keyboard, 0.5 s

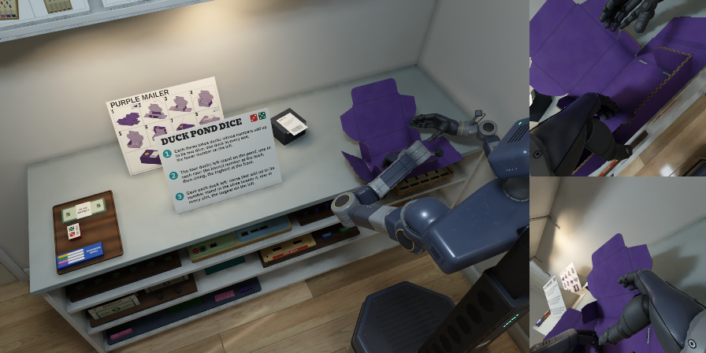R 606 1170 1196, -92 21 -33, -35 -5 93, 96, tips 15 -10 123, 21 104 125, 4 104 126, -13 104 122, -28 102 104. L 503 1268 1052, 2 99 -11, 15 -11 -98, 64, tips 14 -7 125, 21 -86 125, 4 -87 125, -13 -87 121, -28 -89 109. Base. Camera 1290, -1 77 64, 100 1 0

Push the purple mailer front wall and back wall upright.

R> a2 s1 L> x24 thumb 1 -9 -1 index 0 9 0 middle 0 5 -1 ring 0 6 0 little 0 6 0
